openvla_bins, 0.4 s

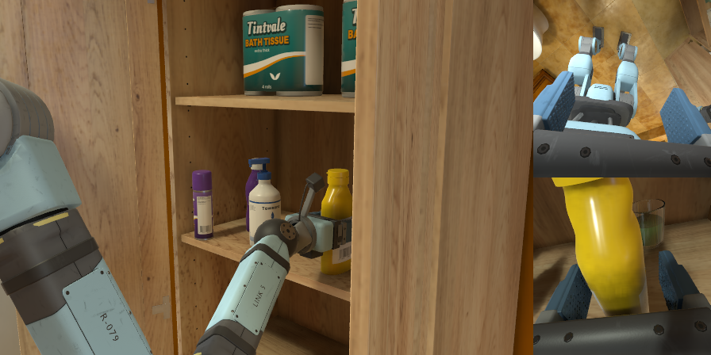R 139 94 1002, 71 -9 70, 71 13 -70, 73. L -550 -105 935, 1 98 19, 100 -1 0, 94. Camera 378, -1 -98 -19

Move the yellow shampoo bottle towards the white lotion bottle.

128 128 128 128 128 128 90 128 128 128 128 128 128 255
